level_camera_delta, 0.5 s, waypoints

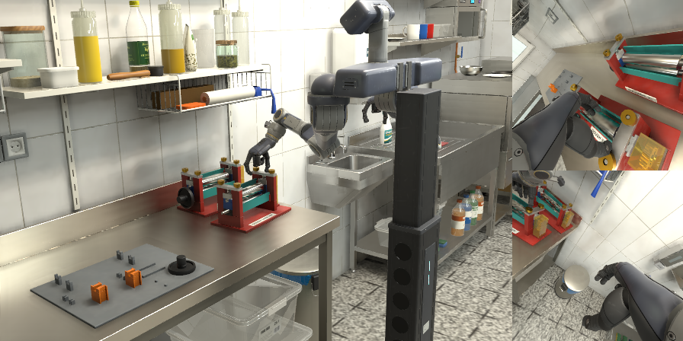R 496 407 2287, 0 100 0, -77 0 64, 70, tips 15 4 124, 24 89 126, 6 89 125, -10 41 65, -22 39 59. L -8 575 2142, 0 100 0, 92 0 40, 59, tips 16 -11 125, 24 -84 125, 6 -85 125, -10 -40 66, -22 -39 60. Base. Camera 768, -1 26 97, 100 3 0

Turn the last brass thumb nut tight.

R500500500500500500501t500500500r500500499l500500500 L504501501500500500509t499507500i500505500m500505501r500500499l500500500 B500500500
